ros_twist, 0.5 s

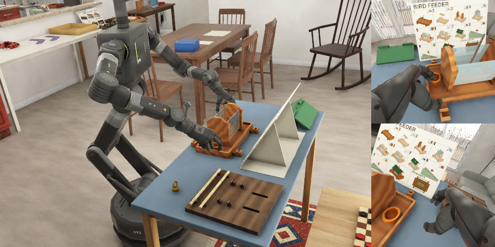R 485 -377 98, 17 31 -93, 97 -19 12, 55, tips 15 12 125, 24 81 125, 6 82 126, -10 40 66, -21 39 59. L 493 12 77, -4 -52 -85, -100 9 0, 55, tips 15 -12 125, 24 -81 126, 6 -82 125, -10 -40 66, -21 -39 59. Base. Camera 739 -1654 860, -24 86 -44, 97 23 -8

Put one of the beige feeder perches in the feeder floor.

right_twist: {linear: {x: 0.002, y: -0.053, z: 0.008}, angular: {x: -0.09, y: -0.02, z: -0.04}}
right_gripper: {position: 0.055}
right_thumb: {thumb_x: 0.000, thumb_y: 0.000, thumb_z: 0.000}
right_index: {index_x: 0.000, index_y: 0.000, index_z: 0.000}
right_middle: {middle_x: 0.000, middle_y: 0.000, middle_z: 0.000}
right_ring: {ring_x: 0.000, ring_y: 0.000, ring_z: 0.000}
right_little: {little_x: 0.000, little_y: 0.000, little_z: 0.000}
left_twist: {linear: {x: -0.007, y: 0.003, z: 0.002}, angular: {x: 0.00, y: 0.00, z: 0.00}}
left_gripper: {position: 0.055}
left_thumb: {thumb_x: 0.000, thumb_y: 0.000, thumb_z: 0.000}
left_index: {index_x: 0.000, index_y: 0.000, index_z: 0.000}
left_middle: {middle_x: 0.000, middle_y: 0.000, middle_z: 0.000}
left_ring: {ring_x: 0.000, ring_y: 0.000, ring_z: 0.000}
left_little: {little_x: 0.000, little_y: 0.000, little_z: 0.000}
cmd_vel: {linear: {x: 0.000, y: 0.000}, angular: {z: 0.000}}
